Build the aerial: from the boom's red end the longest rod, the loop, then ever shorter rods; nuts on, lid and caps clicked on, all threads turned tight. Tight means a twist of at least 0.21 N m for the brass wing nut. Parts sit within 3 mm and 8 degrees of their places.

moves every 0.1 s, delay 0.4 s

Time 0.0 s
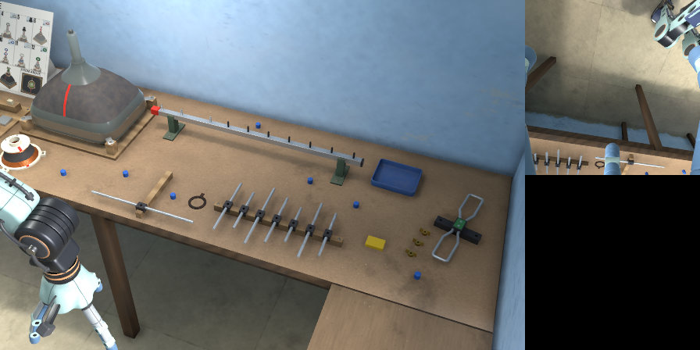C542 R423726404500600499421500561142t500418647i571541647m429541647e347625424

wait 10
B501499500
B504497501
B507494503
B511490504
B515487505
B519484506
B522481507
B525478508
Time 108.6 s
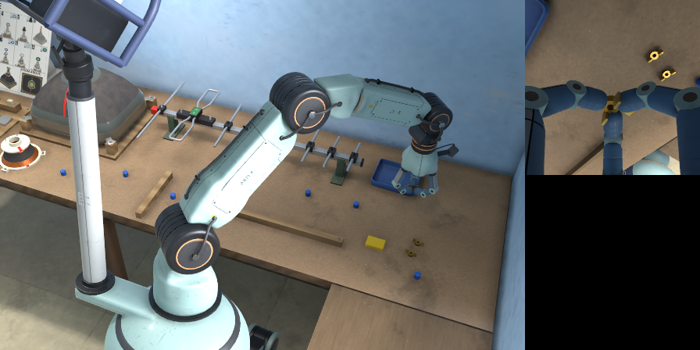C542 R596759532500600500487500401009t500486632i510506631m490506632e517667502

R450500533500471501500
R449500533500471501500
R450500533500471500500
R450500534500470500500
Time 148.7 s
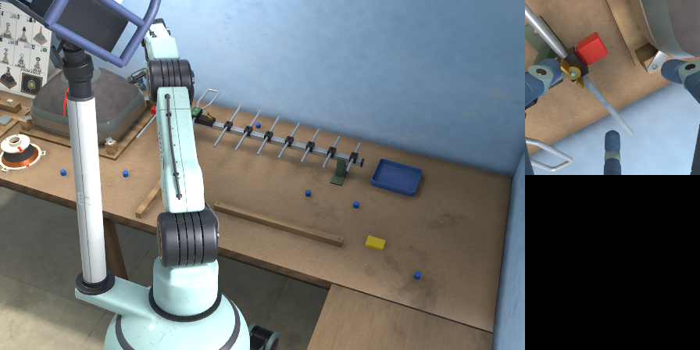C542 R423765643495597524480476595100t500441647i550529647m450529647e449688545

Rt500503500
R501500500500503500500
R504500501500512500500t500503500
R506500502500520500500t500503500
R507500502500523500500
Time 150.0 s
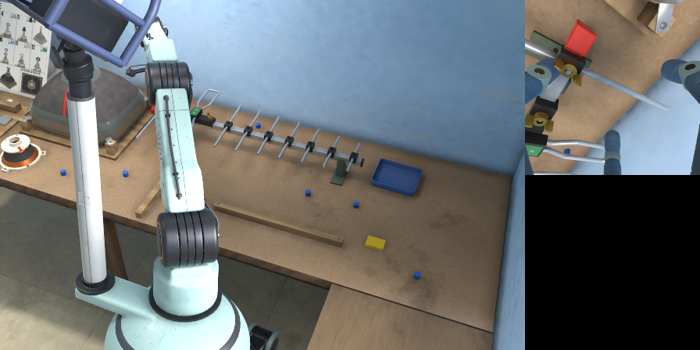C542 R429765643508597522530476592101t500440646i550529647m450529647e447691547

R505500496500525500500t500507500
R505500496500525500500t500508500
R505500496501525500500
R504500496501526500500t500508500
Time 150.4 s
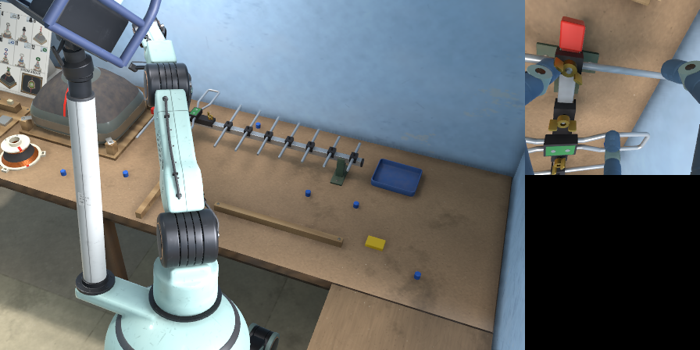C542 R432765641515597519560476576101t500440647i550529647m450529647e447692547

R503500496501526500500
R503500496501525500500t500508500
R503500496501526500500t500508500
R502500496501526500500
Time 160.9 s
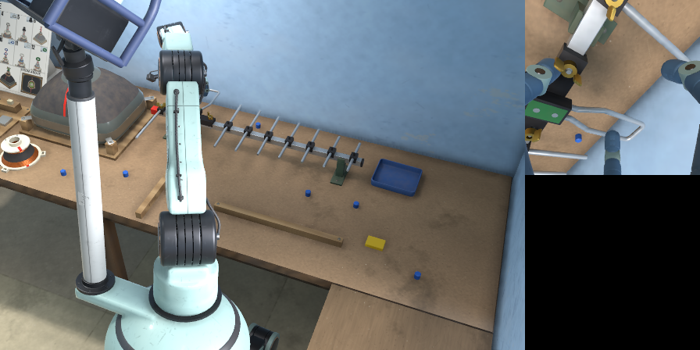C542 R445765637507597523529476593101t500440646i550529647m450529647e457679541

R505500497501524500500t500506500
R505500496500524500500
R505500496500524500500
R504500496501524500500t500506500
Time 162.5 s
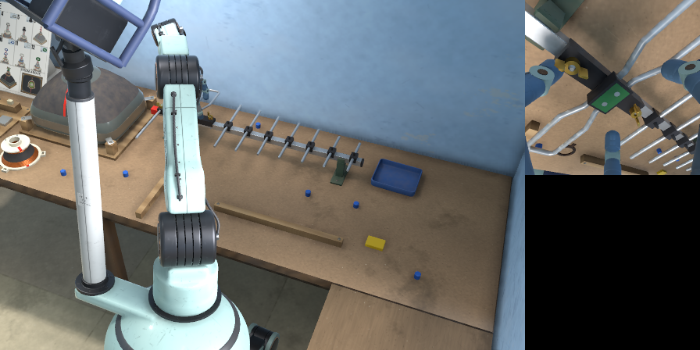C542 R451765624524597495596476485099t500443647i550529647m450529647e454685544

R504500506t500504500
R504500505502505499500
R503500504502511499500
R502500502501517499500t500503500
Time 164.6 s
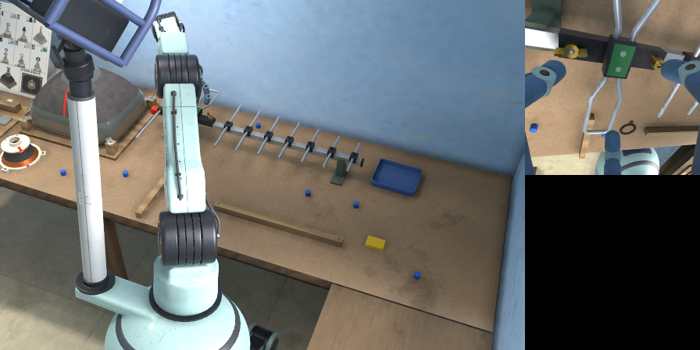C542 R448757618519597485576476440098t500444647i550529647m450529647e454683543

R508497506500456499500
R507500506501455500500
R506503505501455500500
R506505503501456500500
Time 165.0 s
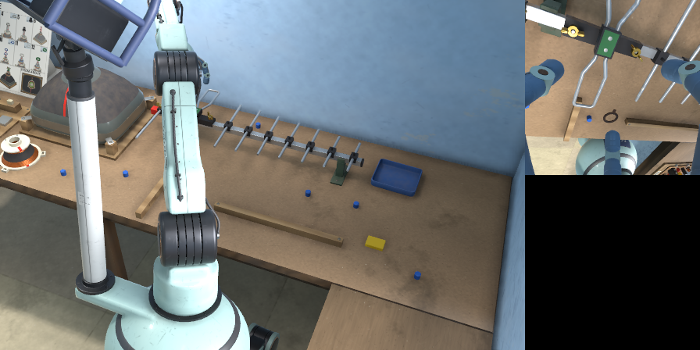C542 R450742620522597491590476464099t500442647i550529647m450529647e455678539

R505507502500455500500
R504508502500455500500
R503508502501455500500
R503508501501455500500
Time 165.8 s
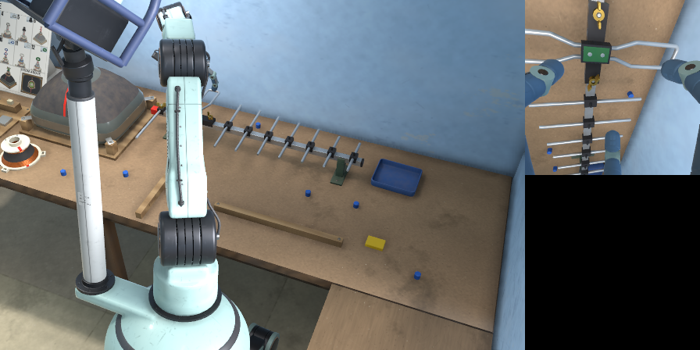C542 R454746623513597520552476582099t500442647i550529647m450529647e462664527

R502509501500455500500
R502509501501455500500
R501510501501455500500
R501512501500455500500
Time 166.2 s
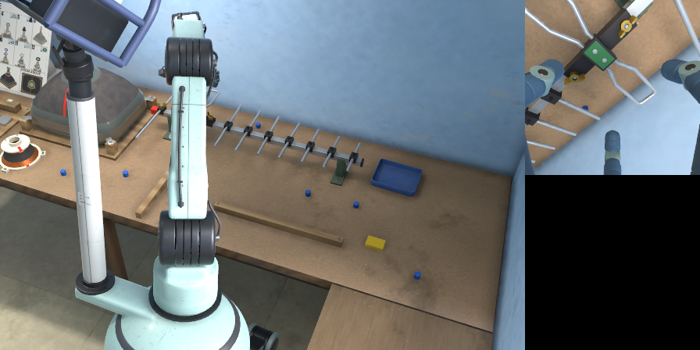C542 R455750624498597524489476597099t500442647i550529647m450529647e466663526

R501513502500456500500
R500513502500461500500
R500508501500476500500
hold
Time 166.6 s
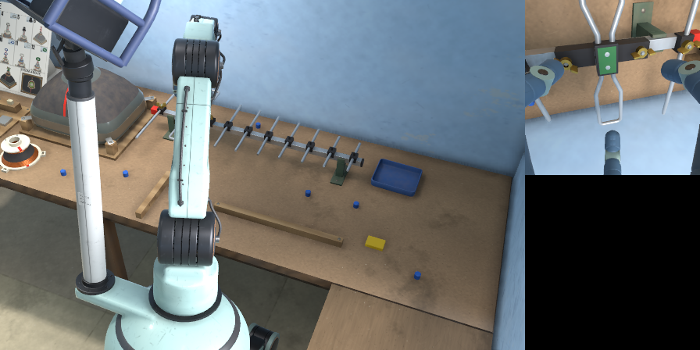C542 R455754624483597517430476567099t500442647i550529647m450529647e469668531

R500500499
R500500499500500500500
hold
R500501500
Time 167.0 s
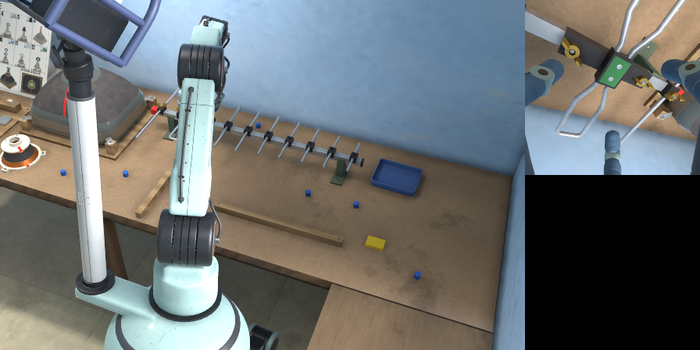C542 R455758624477597507408476529099t500442647i550529647m450529647e470673536

R500506500
R501511500
R501512500
R500509499
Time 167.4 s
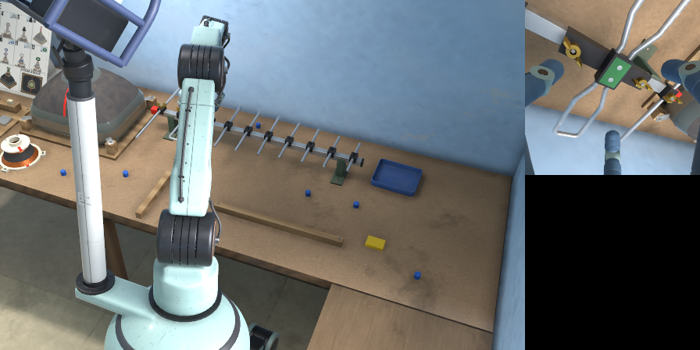C542 R455758624477597507407476529099t500442647i550529647m450529647e470673536

R499505491
R497501483
R490499484
R484500490
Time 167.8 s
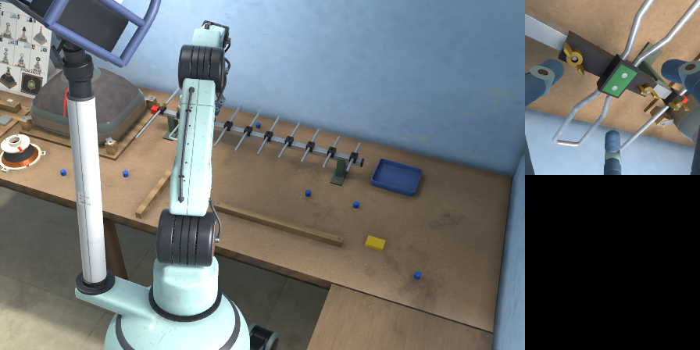C542 R455763624477597507407476529099t500442647i550529647m450529647e470674537

R481501499
R483500509
R490500516500500500500t500504500
R499501519t500505500
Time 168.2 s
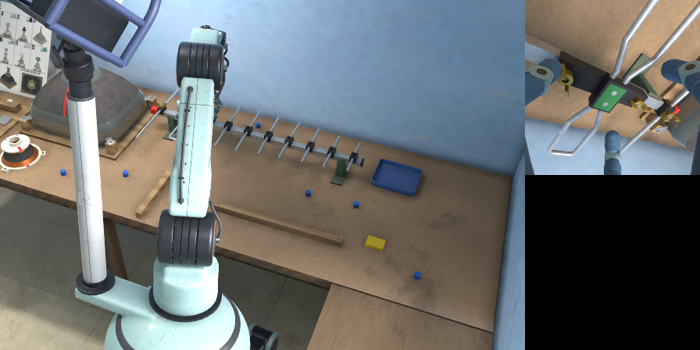C542 R452763618477597507407476529100t500440647i550529647m450529647e469670533

R510500518
R517501512t500502500
R520501501
R518500491
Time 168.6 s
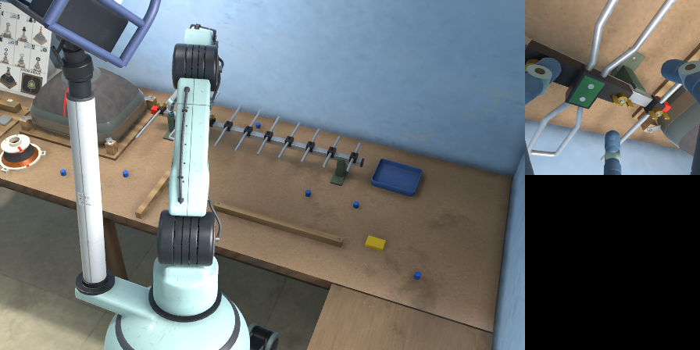C542 R447763622477597507407476529100t500441647i550529647m450529647e467672535

R510500484t500495500
R502501481t500494499
R491501483t500494499
R483501489t500496500
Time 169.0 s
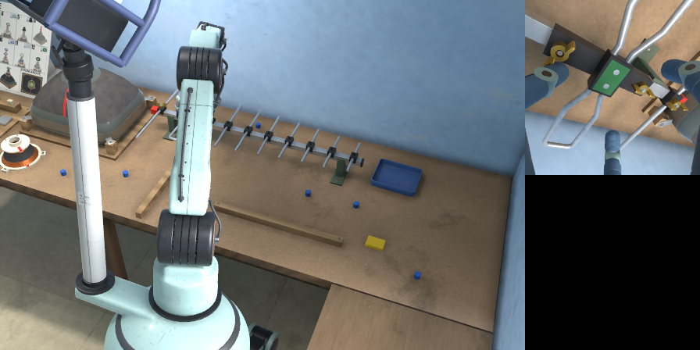C542 R453764625477597507407476529096t500447647i550529647m450529647e469676538

R481501499t500499500
R483500509t500502501
R491500516
R500500520t500506501
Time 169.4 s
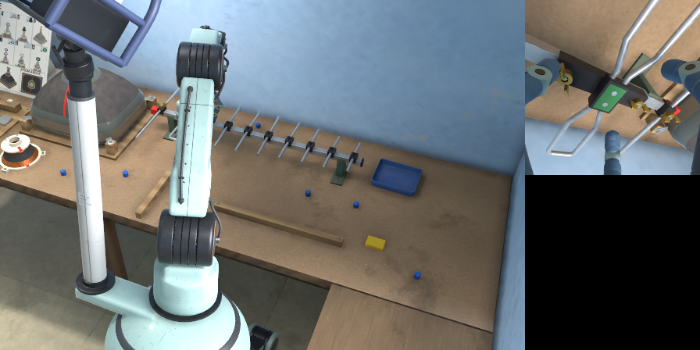C542 R451764618477597507407476529102t500439646i550529647m450529647e469670533

R511500519t500506500
R518501511
R520501499
R518500490
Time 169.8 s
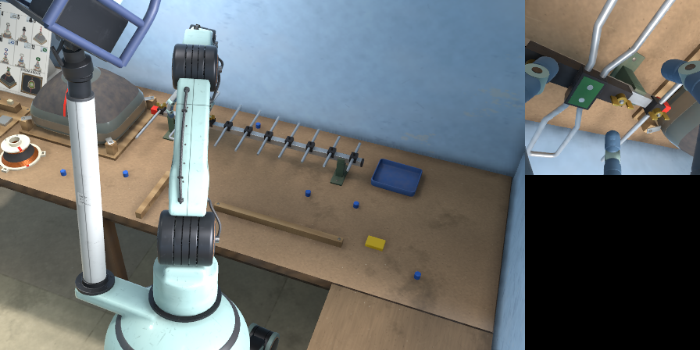C542 R447764623477597507408476530101t500440647i550529647m450529647e466674537

R510500483t500496500
R501501480t500494500
R490500484t500494500
R482500490
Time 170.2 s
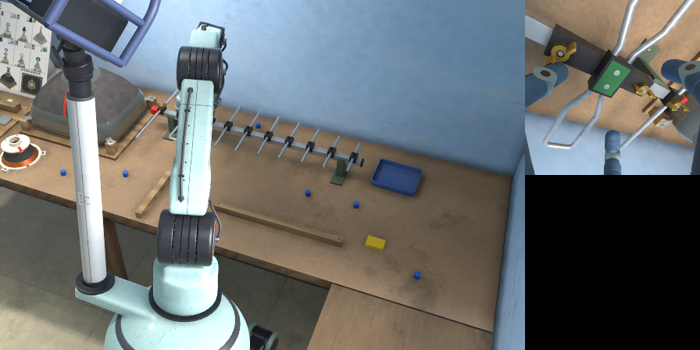C542 R454764624477597507407476529096t500447646i550529647m450529647e469675537

R481501501
R484500510
R492501517t500504501
R501501520t500506501
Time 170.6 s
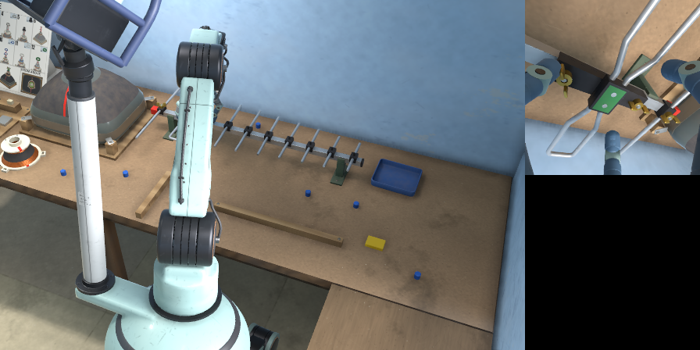C542 R451764618477597507407476529102t500438646i550529647m450529647e469670533

R512500518t500505501
R518500510
R520500499
R518501490
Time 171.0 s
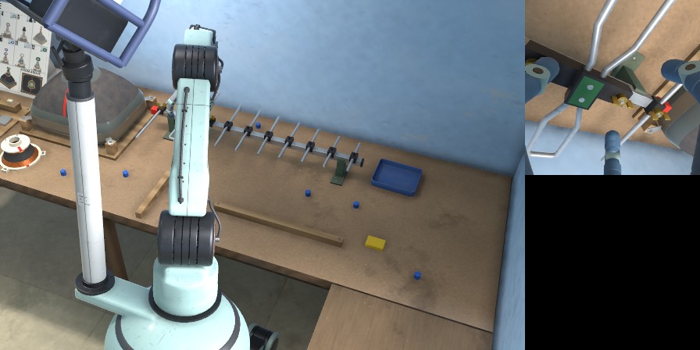C542 R447764622477597507407476530101t500440647i550529647m450529647e467673536

R509501483t500496499
R500501480t500494499
R490500483t500495499
R483500490t500497500
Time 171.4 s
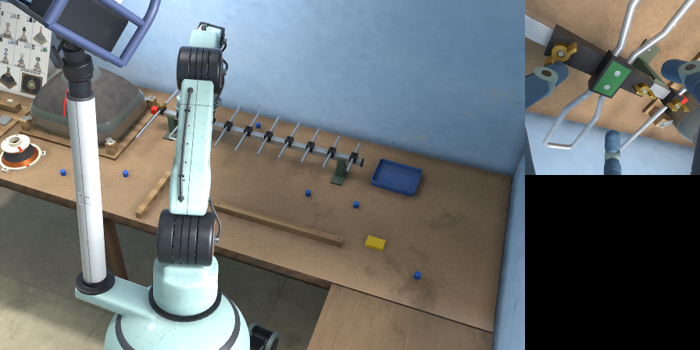C542 R454764624477597507407476529096t500447647i550529647m450529647e469675537

R481501502
R484500511t500502500
R493500517t500505500
R502500520t500506501
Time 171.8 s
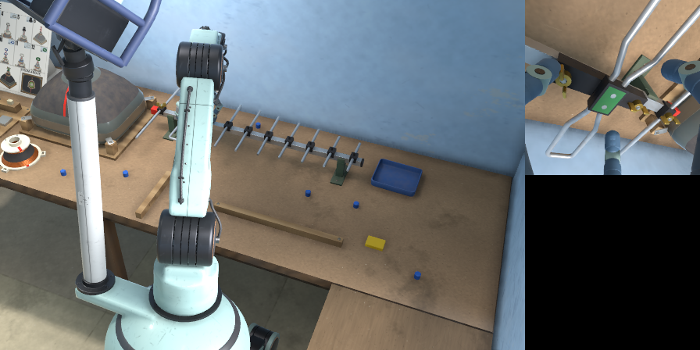C542 R451764618477597507407476529102t500438646i550529647m450529647e469670533

R512501518t500505501
R519501509
R520500498
R517500489t500497500
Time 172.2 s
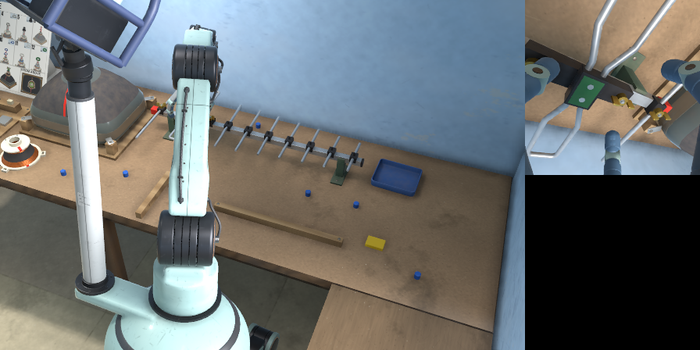C542 R447764623477597507408476530101t500440646i550529647m450529647e466673536

R508500483t500495500
R501501481t500494499
R499501490t500495499
R501500501t500497499
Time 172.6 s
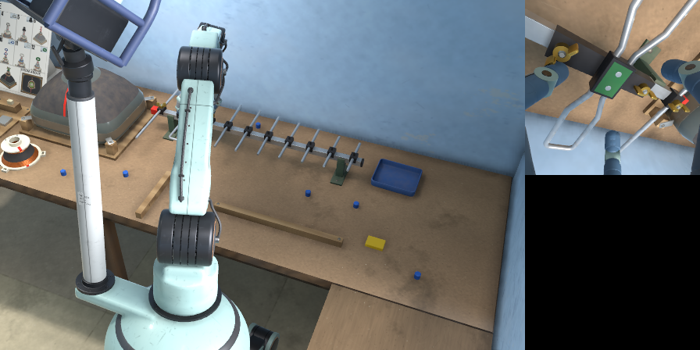C542 R453764625477597507407476529096t500447647i550529647m450529647e469676538

R501501505
R498501502t500501500
hold
Rt500502501
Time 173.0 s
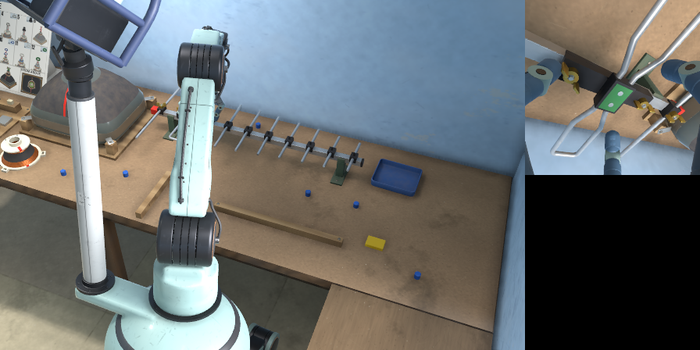C542 R455764620477597507407476529100t500440646i550529647m450529647e470671534

hold
hold
Rt500501500
hold
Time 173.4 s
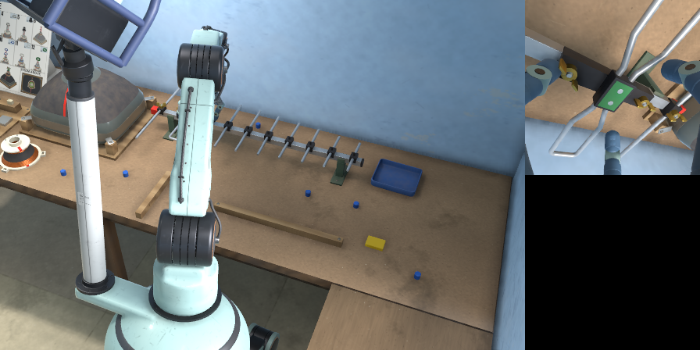C542 R454765621477597507407476529100t500441646i550529647m450529647e470672535

R500500501500501500500
R500500503500508500500
R501500506500518500500
R503500508500523500500
R503500508500523500500t500502500
R504500507500524500500
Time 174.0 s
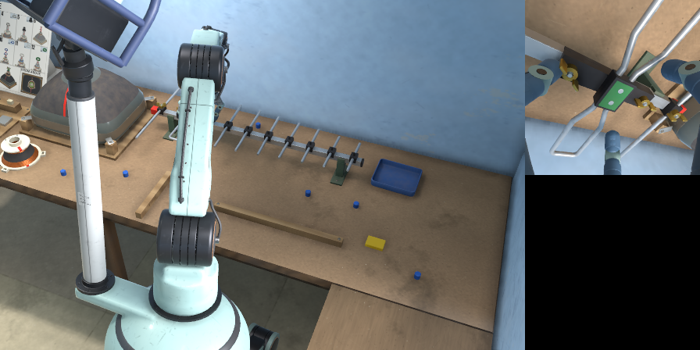C542 R454765621477597507408476531100t500442647i550529647m450529647e470672535

R505500506500524500500t500503500
R505500505500524500500t500504500
R505500505500524500500
R506500504500524500500t500504500
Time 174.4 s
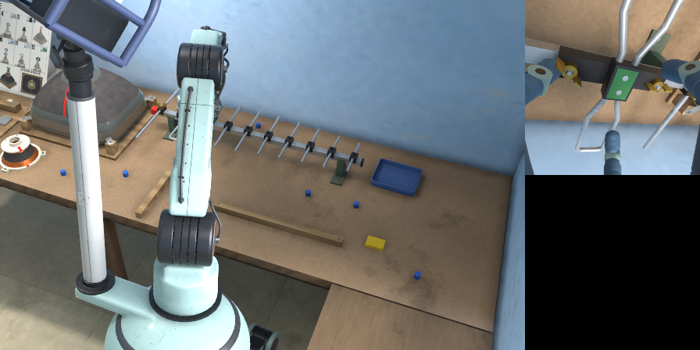C542 R456765625481597514423476560101t500440646i550529647m450529647e469671534

R507500504500525500500t500505500
R507500503500525500500
R506500503500524501500
R506500502500524501500t500505500
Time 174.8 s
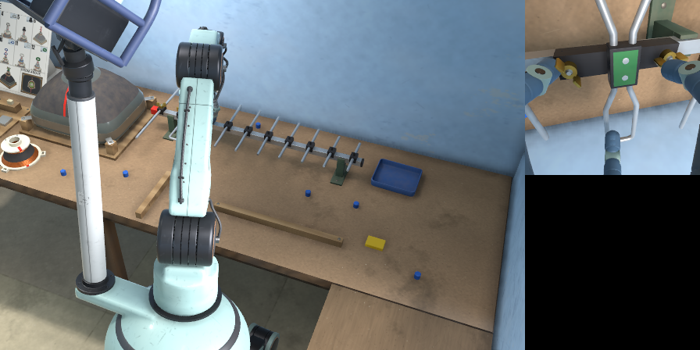C542 R459765627488597520449476583101t500440646i550529647m450529647e469670533

R506500501500525500500
R506500501500525500500t500506500
R506500501500525500500
R506500500500525500500
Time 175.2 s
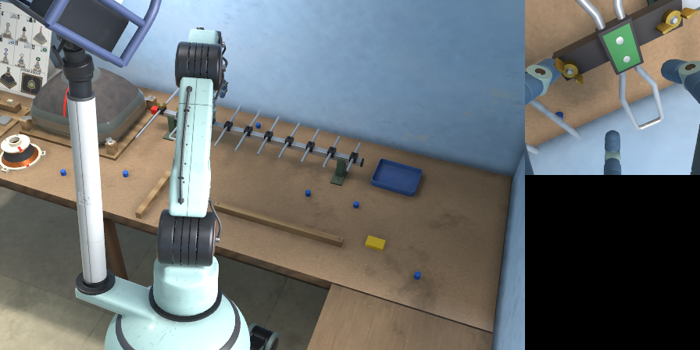C542 R463765628495597523482476595100t500441646i550529647m450529647e469670533

R505500499501526500500
R505500499501526500500t500507501
R504500499500525501500
R504500499500526501500
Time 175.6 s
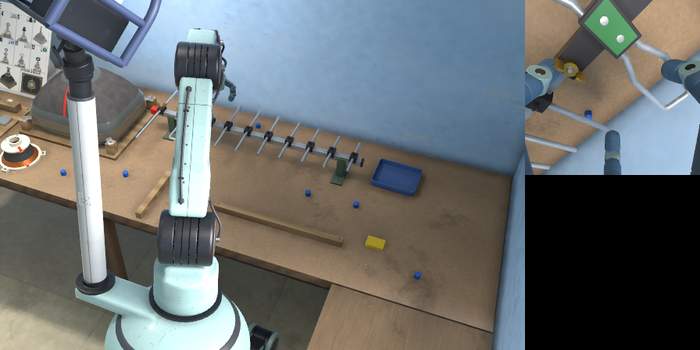C542 R467765628503597523512476596100t500441646i550529647m450529647e468670533

R504500498501526500500
R503500498501527500500
R502500499501526501500t500506500
R500500501501519500500
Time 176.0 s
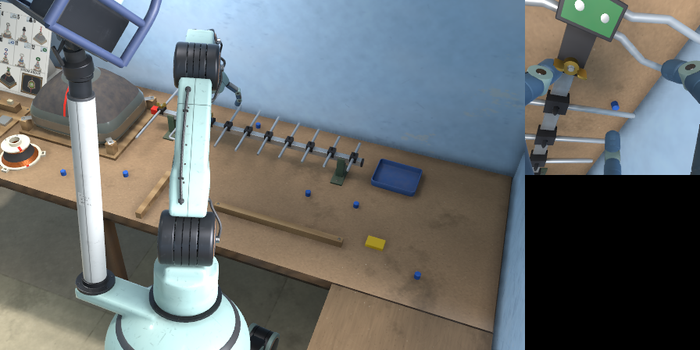C542 R471765626512597520549477584100t500441647i550529647m450529647e467670533

R498500504
hold
hold
R498500504502512501500
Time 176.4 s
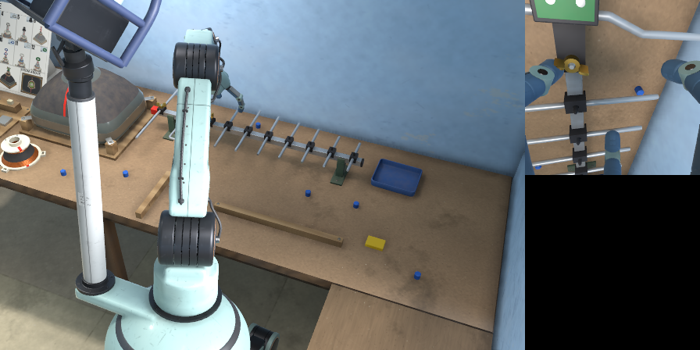C542 R473765623518597515572477566099t500442647i550529647m450529647e467671534

R500500501502521501500
R500500500502524500500
R499500501502522500500t500504500
R499500505502515500500
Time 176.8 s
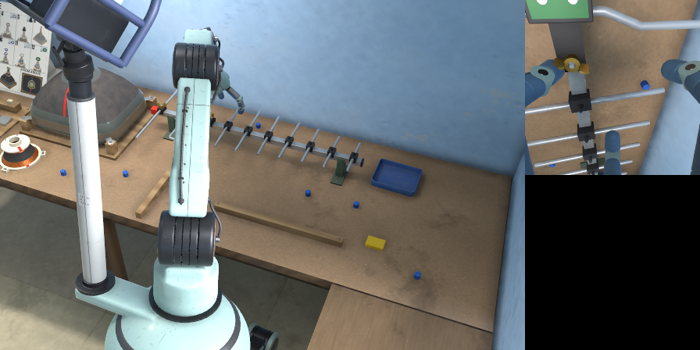C542 R474765623520597514575476562099t500443647i550529647m450529647e467671534

R498500507
R497500508502506501500
Rt500503500
R498500509502505500500
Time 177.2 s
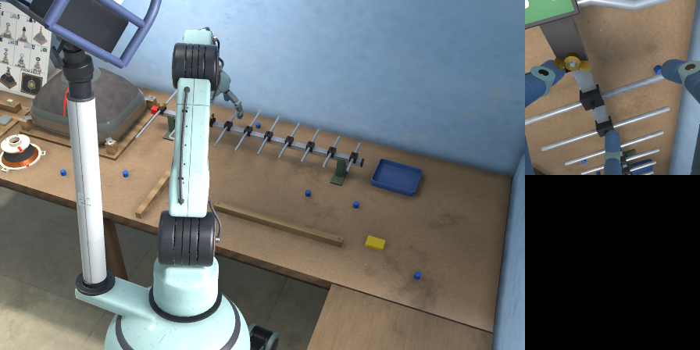C542 R475765619523597508589476538098t500443647i550529647m450529647e467671534

Rt500502500
R498499508t500507500i495497500m505497500
R500497502t500512500i490494500m510494500
R502492496i490494500m510494500
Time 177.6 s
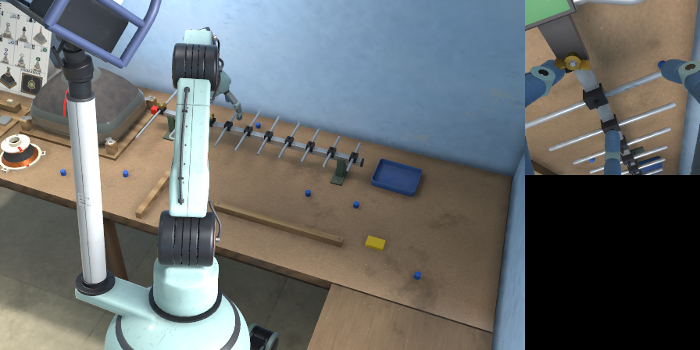C542 R475765619522597507590477537099t500443647i550529647m450529647e467671534

R504480494502505501500i490494500m510494500
R508472490501505501500t500511500i490494500m510494500
R521477478500505501500t500511500i490494500m510494500
R534489465500506501500t500508500i494497500m506497500
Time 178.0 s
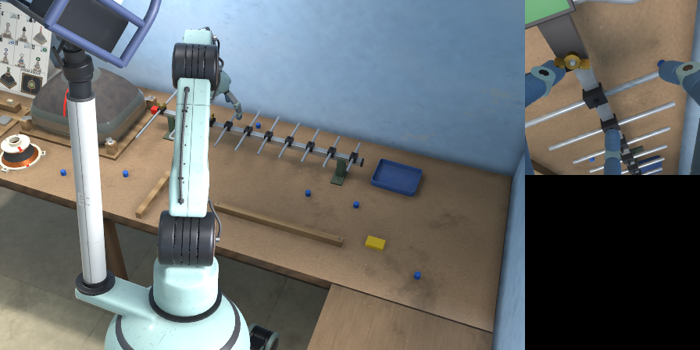C542 R475764619523597508590476536085t500450647i544526647m456525647e467669533

R540495458501506502500t500503499i494496499m506497499
R541498457500506502500t500503500i497498500m503498500
R541500457500507502500t500504499i496497499m504497499
R541500457500508502500t500503500i499499500m501499500
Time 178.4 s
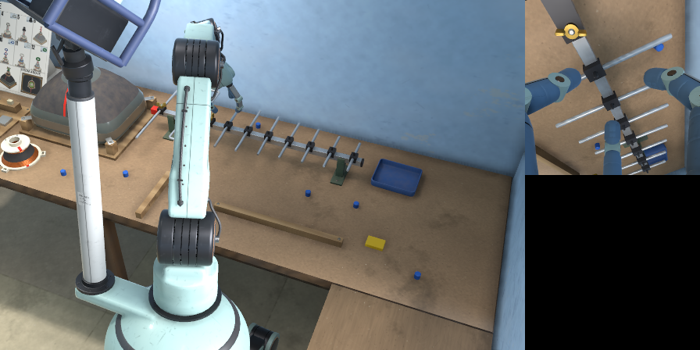C542 R480755614522597508592476530062t500461647i534520647m466520647e469664527

R541500457500508502500t500503500i495497499m505497499
R541500457500509503500t500500501i500501501m500500501
R541500458500509503500i501501500
R541500458500509502500
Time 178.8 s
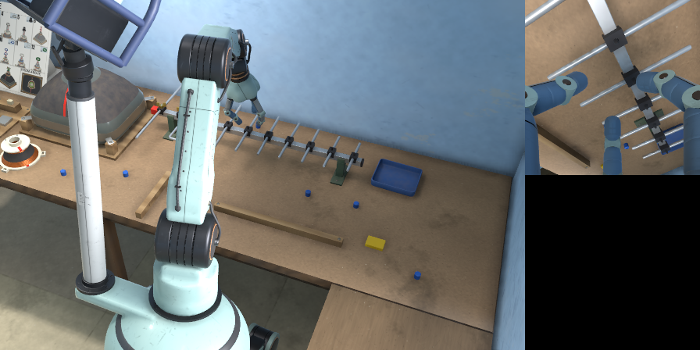C542 R500754593519598507596480519050t500467646i529516646m472516646e476652509

R541500457499509502500
R541499458499509503500m499501500
R542500458500509503500
R542500458500509503500
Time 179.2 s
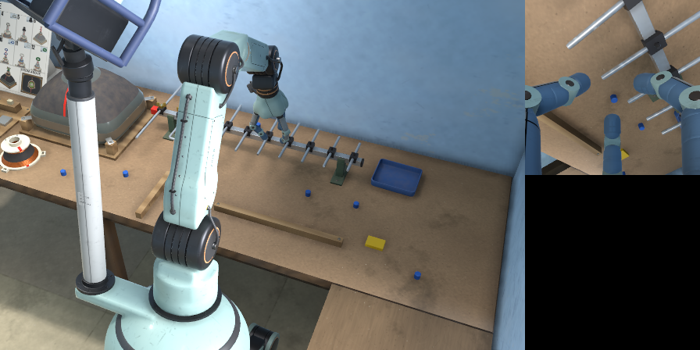C542 R518754574516599506599484506048t500467647i528516647m473516647e479648499

R541500458499509502500
R541500458499508502500
R541500458499508503500
R541500458499508503500
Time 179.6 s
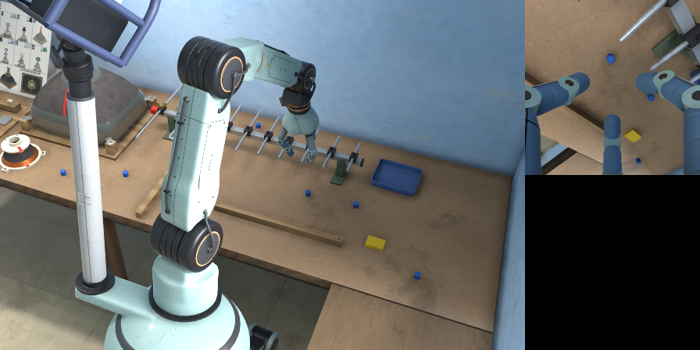C542 R537754554511599504599489492050t500467647i529517646m472516647e481647494

R541501458499508502500
R541504459499508502500
R539513460498507502500
R535525464498506502500
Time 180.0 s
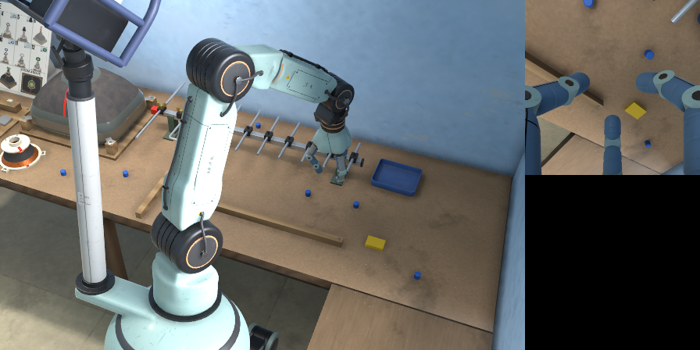C542 R552753538507600503598494481050t500467647i529517646m471517647e485647494

R527538473499505502500
R517545483499505501500
R509540492
R503529498500502500500
